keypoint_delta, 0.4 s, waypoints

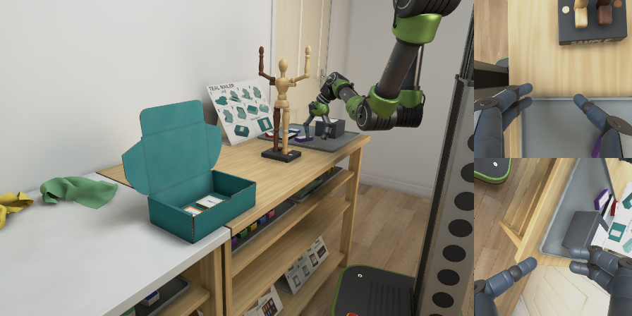R 642 338 1560, -60 79 12, -80 -60 2, 42, tips 0 -30 129, 12 29 131, -12 29 130. L 339 367 1361, -13 94 -31, -70 13 70, 62, tips 0 40 146, 12 -39 146, -12 -39 146. Base. Camera 436, 0 32 95, 100 1 0

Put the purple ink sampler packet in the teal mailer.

R500500500496497500504502499t500500500i500501500m500500500 L446451643586517524544485491t500500500i500500500m500500500 B500500500
